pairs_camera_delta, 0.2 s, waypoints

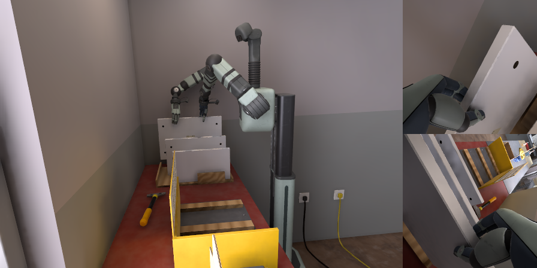R -166 -79 1523, -15 89 43, 17 45 -88, 12, tips 14 27 104, 13 52 104, 4 51 105, -10 49 102. L 14 -91 1534, -14 99 7, -2 7 -100, 12, tips 14 -30 104, 18 -55 105, 4 -54 105, -11 -52 102. Base. Camera 576, -4 -97 -22

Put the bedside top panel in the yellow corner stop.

R: position x=-1 y=-50 z=-12 rotation rx=+0.3 ry=+0.2 rz=+0.2 grip=-12 thumb thumb_x=+3 thumb_y=+32 thumb_z=-16 index index_x=+3 index_y=-18 index_z=-7 middle middle_x=+0 middle_y=-9 middle_z=-4 ring ring_x=+1 ring_y=-6 ring_z=-3 | L: position x=-2 y=-52 z=-12 rotation rx=+0.0 ry=-0.2 rz=+0.0 grip=-12 thumb thumb_x=+3 thumb_y=-32 thumb_z=-18 index index_x=-1 index_y=+17 index_z=-6 middle middle_x=+0 middle_y=+12 middle_z=-5 ring ring_x=+1 ring_y=+6 ring_z=-2 | base forward=+0 left=+0 turn_left=+0.0
